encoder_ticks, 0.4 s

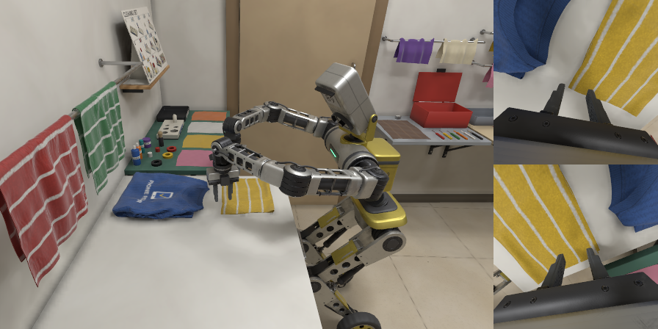R joints 104 17 -95 72 103 -93 -20, 513 -69 851, 0 0 -100, 97 -26 0, 41. L joints 102 19 -95 63 101 -94 -34, 552 115 845, 0 0 -100, -98 -22 0, 41. Torso joints 216. Base. Camera 532 1110 1526, -6 -88 -48, -100 6 2
3233,2246,966,2871,3221,985,1819,41,3210,2265,967,2767,3194,976,1667,41,216,0,0,2048

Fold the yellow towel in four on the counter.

3275,2248,962,3014,3271,1006,2141,41,3219,2277,966,2789,3200,974,1862,41,215,0,0,2048
